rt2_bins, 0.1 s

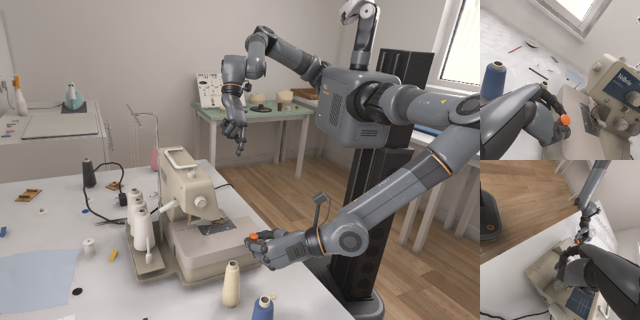R 517 145 1000, 41 -11 -91, -42 86 -30, 0, tips 35 77 95, 30 110 121, 6 40 65, -13 38 60. L 466 451 849, 47 -79 -40, -80 -57 20, 8, tips 18 -28 124, 25 -60 125, 6 -45 64, -14 -42 56. Base. Camera 605 1051 1312, -14 -91 -38, -99 12 6

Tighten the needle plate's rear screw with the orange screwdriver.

0 128 128 128 128 128 128 255 128 128 128 128 128 128 128 128 128 128 128 128 128 128 128 128 128 128 255 128 128 128 128 128 128 128 128 128 128 128 128 128 128 128
